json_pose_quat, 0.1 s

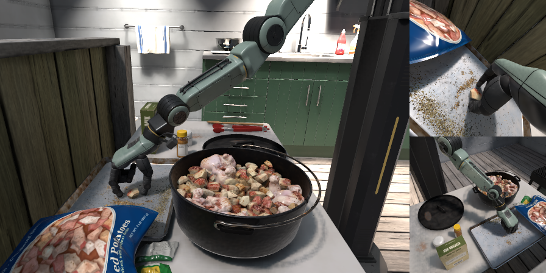R 688 290 21, 1 0 -100, 98 21 1, 29, tips 19 22 148, 19 88 150, 8 53 90, -13 49 79. Camera 476 959 445, 1 -94 -35, -100 -2 2
{"arm": {"position": [0.688, 0.290, 0.021], "rotation": [0.002, 0.629, 0.777, 0.002], "gripper": 0.029, "thumb": [0.019, 0.022, 0.148], "index": [0.019, 0.088, 0.150], "middle": [0.008, 0.053, 0.090], "ring": [-0.013, 0.049, 0.079]}}

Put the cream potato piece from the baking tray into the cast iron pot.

{"arm": {"position": [0.686, 0.289, 0.017], "rotation": [0.003, 0.630, 0.777, 0.001], "gripper": 0.023, "thumb": [0.020, 0.027, 0.148], "index": [0.019, 0.084, 0.150], "middle": [0.008, 0.052, 0.090], "ring": [-0.013, 0.049, 0.080]}}
